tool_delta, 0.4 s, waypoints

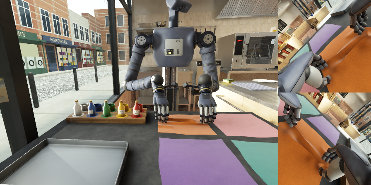R 121 309 697, -1 99 -11, 7 -11 -99, 25, tips 15 28 124, 21 68 126, 4 68 125, -12 68 122, -27 70 109. L 311 309 670, -1 99 -11, 31 11 95, 27, tips 15 -26 123, 21 -68 125, 4 -67 125, -12 -68 122, -28 -71 109. Base. Camera 325, -1 23 97, 100 2 0

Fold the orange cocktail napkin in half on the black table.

R502496503501500500520t501482501i500502500m500503500r500503500l500503500 L500502503500500500517t501513501i500497500m501495500r500497500l500498500 B500500500
